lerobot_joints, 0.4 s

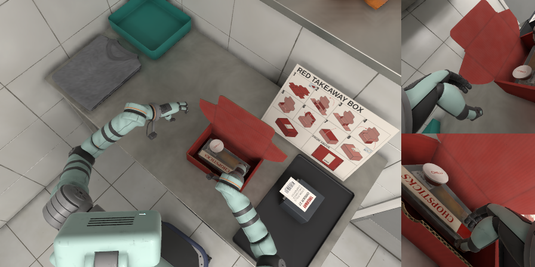R joints 46 28 -47 108 53 -113 101, 497 -73 46, 0 0 -100, 100 -4 0, 38, tips 13 14 105, 18 65 105, 4 64 105. L joints 29 40 -4 120 68 -85 35, 531 223 180, 31 -14 -94, -86 38 -34, 43, tips 12 -11 104, 18 -67 105, 4 -67 105. Torso joints 240. Base. Camera 154 -128 1185, 33 22 -92, 57 -82 1
{"right_j1.pos": 46.4, "right_j2.pos": 28.2, "right_j3.pos": -47.0, "right_j4.pos": 108.0, "right_j5.pos": 52.5, "right_j6.pos": -113.1, "right_j7.pos": 100.9, "right_grip.pos": 47, "right_thumb_x.pos": 12.7, "right_thumb_y.pos": 13.9, "right_thumb_z.pos": 104.8, "right_index_x.pos": 17.5, "right_index_y.pos": 64.8, "right_index_z.pos": 105.1, "right_middle_x.pos": 3.5, "right_middle_y.pos": 64.3, "right_middle_z.pos": 105.3, "left_j1.pos": 28.9, "left_j2.pos": 40.3, "left_j3.pos": -3.7, "left_j4.pos": 120.0, "left_j5.pos": 67.9, "left_j6.pos": -85.4, "left_j7.pos": 35.4, "left_grip.pos": 53, "left_thumb_x.pos": 12.3, "left_thumb_y.pos": -11.4, "left_thumb_z.pos": 104.3, "left_index_x.pos": 18.1, "left_index_y.pos": -66.8, "left_index_z.pos": 105.0, "left_middle_x.pos": 3.8, "left_middle_y.pos": -67.2, "left_middle_z.pos": 105.3, "t1.pos": 240.0, "forward.pos": 0.0, "left.pos": 0.0, "turn_left.pos": 0.0}

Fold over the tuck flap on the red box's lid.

{"right_j1.pos": 50.1, "right_j2.pos": 26.9, "right_j3.pos": -41.3, "right_j4.pos": 112.2, "right_j5.pos": 62.8, "right_j6.pos": -126.2, "right_j7.pos": 105.3, "right_grip.pos": 45, "right_thumb_x.pos": 12.7, "right_thumb_y.pos": 16.0, "right_thumb_z.pos": 104.8, "right_index_x.pos": 17.6, "right_index_y.pos": 64.3, "right_index_z.pos": 105.1, "right_middle_x.pos": 3.6, "right_middle_y.pos": 63.6, "right_middle_z.pos": 105.3, "left_j1.pos": 28.8, "left_j2.pos": 40.3, "left_j3.pos": -3.7, "left_j4.pos": 119.9, "left_j5.pos": 67.8, "left_j6.pos": -85.4, "left_j7.pos": 35.3, "left_grip.pos": 53, "left_thumb_x.pos": 12.4, "left_thumb_y.pos": -11.2, "left_thumb_z.pos": 104.3, "left_index_x.pos": 18.1, "left_index_y.pos": -66.4, "left_index_z.pos": 105.0, "left_middle_x.pos": 3.8, "left_middle_y.pos": -67.3, "left_middle_z.pos": 105.3, "t1.pos": 240.3, "forward.pos": -0.1, "left.pos": 0.0, "turn_left.pos": 0.0}
